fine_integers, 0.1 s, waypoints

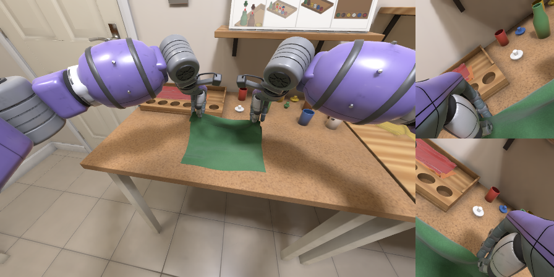R 635 -85 83, 0 0 -100, 100 -4 0, 0, tips 15 45 121, 21 56 125, 4 57 123, -12 54 121. L 643 99 82, -1 0 -100, -100 4 1, 0, tips 15 -42 122, 20 -57 125, 4 -57 124, -12 -53 122. Base. Head 8 42. Camera 214 12 361, 74 10 -67, 14 -99 0
63467,-8546,8292,-22592,-21801,38,0,1494,4463,12146,2119,5625,12475,444,5664,12343,-1238,5409,12146,64262,9861,8202,21787,-22581,-59,0,1542,-4250,12226,2046,-5664,12464,417,-5735,12410,-1237,-5347,12161,0,0,0,1394,7335

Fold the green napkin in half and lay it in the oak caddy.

67491,-8527,4473,-22623,-21803,-33,0,1619,5008,11986,2023,5106,12292,446,5727,12404,-1239,5450,12144,68238,9921,4466,21808,-22594,0,0,1677,-5049,11931,2017,-5075,12255,424,-5573,12348,-1239,-5389,12164,45,-17,0,1362,7442
